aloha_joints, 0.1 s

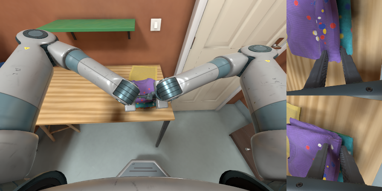R joints 94 28 -100 140 54 -92 18, 510 -74 99, 54 6 -84, -83 -10 -54, 28. L joints 100 20 -107 140 60 -94 38, 493 70 98, 54 6 -84, -84 -9 -54, 28. Torso joints 633. Base. Head 0 49. Camera 134 0 555, 66 0 -75, 0 -100 0
[1.742, 0.341, -1.860, 2.435, 1.041, -1.649, 0.666, 0.22, 1.633, 0.481, -1.752, 2.448, 0.935, -1.607, 0.312, 0.22, 0.633, 0.000, 0.000, 0.000, -0.002, 0.851]

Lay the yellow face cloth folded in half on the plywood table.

[1.762, 0.366, -1.806, 2.415, 1.163, -1.602, 0.612, 0.22, 1.662, 0.491, -1.705, 2.421, 1.085, -1.576, 0.274, 0.22, 0.633, 0.000, 0.000, 0.000, -0.004, 0.851]
